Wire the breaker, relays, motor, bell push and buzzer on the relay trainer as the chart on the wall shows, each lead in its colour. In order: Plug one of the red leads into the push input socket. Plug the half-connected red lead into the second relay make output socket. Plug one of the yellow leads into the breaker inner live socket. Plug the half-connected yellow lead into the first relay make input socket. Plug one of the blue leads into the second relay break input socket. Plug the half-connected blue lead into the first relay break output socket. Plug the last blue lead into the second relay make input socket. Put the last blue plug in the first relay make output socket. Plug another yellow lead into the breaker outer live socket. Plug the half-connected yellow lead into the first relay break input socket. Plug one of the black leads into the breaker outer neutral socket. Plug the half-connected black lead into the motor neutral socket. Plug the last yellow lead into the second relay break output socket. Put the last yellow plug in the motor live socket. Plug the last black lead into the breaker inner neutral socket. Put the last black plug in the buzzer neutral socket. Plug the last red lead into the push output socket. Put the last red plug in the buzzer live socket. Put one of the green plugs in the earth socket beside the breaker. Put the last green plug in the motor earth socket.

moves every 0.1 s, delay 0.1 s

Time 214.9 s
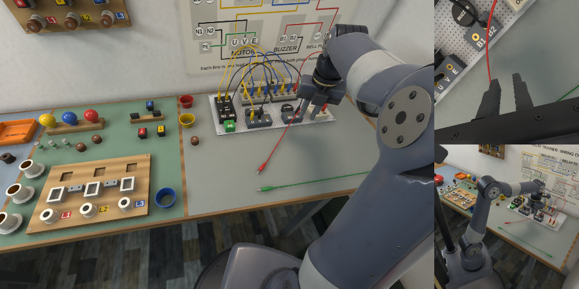C552 R568611363501600502594500467026e552532282 E520552

R474508479480509510500
R474508478480510511500
R474508479480510511500
R474508479480510512500
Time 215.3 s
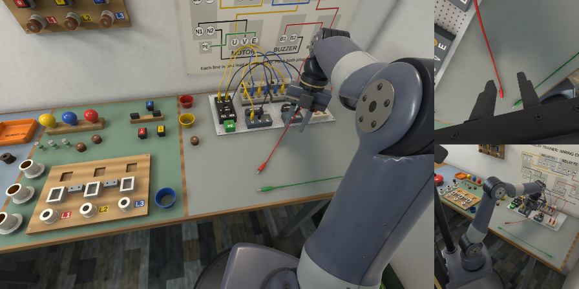C552 R556615354485595472589500454034e552536290 E520552

R475508479481509512500
R477509479483509512500
R478510481484509512500
R482510484487507511500
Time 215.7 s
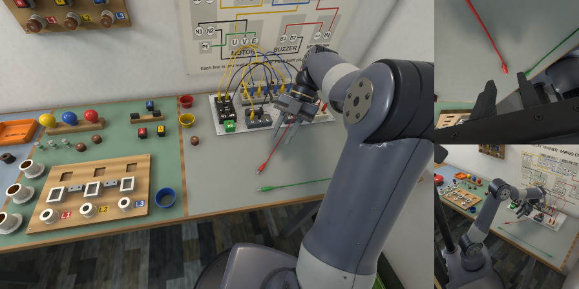C552 R545619345464579450581500441034e553540297 E520552

R486509488491506508500
R492507492495504505500
R496505496497502503500
hold
